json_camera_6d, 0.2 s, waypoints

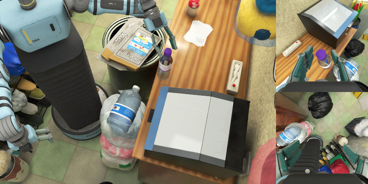R -396 207 970, -1 43 90, -88 43 -21, 120. L 120 -182 1064, 41 86 29, -90 43 -2, 55. Camera 1100, 1 -43 -90
{"right": {"position": [-0.396, 0.207, 0.970], "rotation": [0.481, 0.796, -0.368, -0.877, 0.431, -0.215], "gripper": 0.120}, "left": {"position": [0.120, -0.182, 1.064], "rotation": [0.145, 0.253, -0.957, -0.901, 0.434, -0.022], "gripper": 0.055}}

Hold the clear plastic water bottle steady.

{"right": {"position": [-0.397, 0.208, 0.970], "rotation": [0.481, 0.796, -0.368, -0.877, 0.431, -0.215], "gripper": 0.120}, "left": {"position": [0.119, -0.182, 1.063], "rotation": [0.154, 0.258, -0.954, -0.900, 0.434, -0.028], "gripper": 0.055}}
